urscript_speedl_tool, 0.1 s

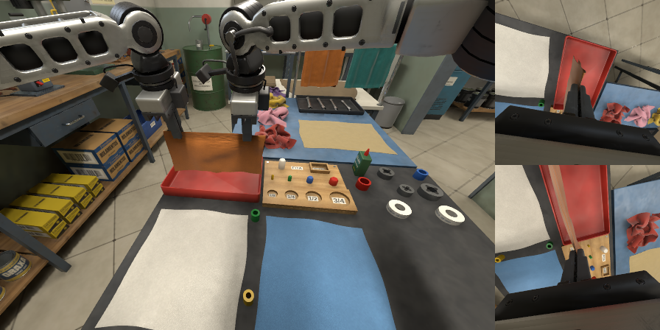R 0 224 389, 2 98 19, 8 -19 98, 2. L -170 224 403, 2 98 19, 8 -20 98, 2. Base. Head 0 39. Camera 437, 0 63 78, 100 0 0

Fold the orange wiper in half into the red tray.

speedl(in_tool([0.060, 0.073, 0.049, -0.14, 0.00, 0.09]), a=5) # right
rq_move(253) # right
speedl(in_tool([0.057, 0.082, 0.045, -0.19, 0.00, 0.03]), a=5) # left
rq_move(255) # left
set_base([0.000, 0.000, 0.00])
set_head([0.00, 0.00])
